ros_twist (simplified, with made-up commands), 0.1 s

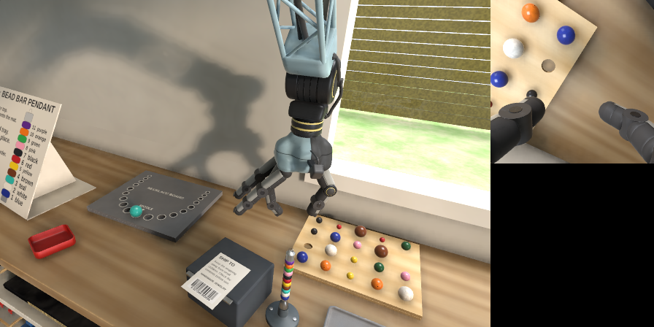R 817 -133 104, 0 1 -100, -52 86 0, 53, tips 0 -39 176, 30 125 157, 0 37 178, -30 125 157. Camera 277 -290 480, 79 42 -44, 48 -88 3

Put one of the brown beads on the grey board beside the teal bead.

twist: {linear: {x: 0.071, y: -0.227, z: -0.013}, angular: {x: 0.00, y: 0.00, z: 0.00}}
gripper: {position: 0.053}
thumb: {thumb_x: 0.000, thumb_y: 0.000, thumb_z: 0.000}
index: {index_x: 0.000, index_y: 0.000, index_z: 0.000}
middle: {middle_x: 0.000, middle_y: 0.000, middle_z: 0.000}
ring: {ring_x: 0.000, ring_y: 0.000, ring_z: 0.000}
